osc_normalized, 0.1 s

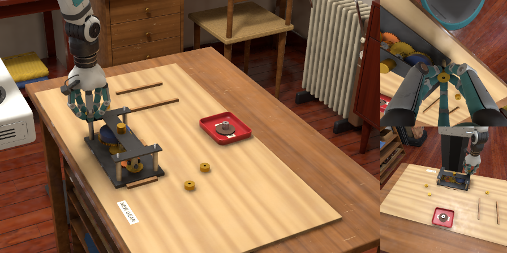R 377 188 866, 0 0 -100, 27 96 0, 21, tips 0 -19 146, 17 -6 147, 11 15 146, -10 15 146, -17 -5 146. Base. Camera -70 -1248 1748, 39 75 -53, 89 -46 1

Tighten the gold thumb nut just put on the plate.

[0.006, -0.001, 0.000, -0.002, 0.001, -0.312, 0.92, 0.000, 0.000, 0.000, 0.000, 0.000, 0.000, 0.000, 0.000, 0.000, 0.000, 0.000, 0.000, 0.000, 0.000, 0.000, 0.000, 0.000, 0.000]
